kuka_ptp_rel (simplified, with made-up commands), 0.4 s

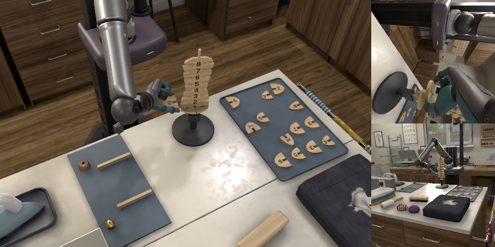R joints 21 44 3 83 -143 -105 -32, 477 14 1038, 17 80 -57, -97 23 3, 36, tips 14 12 124, 15 81 125, 6 45 62, -10 42 56, -22 42 51. Torso joints 712. Base. Camera 1263 -399 1950, -57 33 -75, 49 87 1

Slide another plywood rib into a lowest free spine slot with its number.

PTP_REL {A1 -0.93, A2 -0.03, A3 0.32, A4 0.08, A5 0.93, A6 0.80, A7 1.00}
GRIP(21.2)
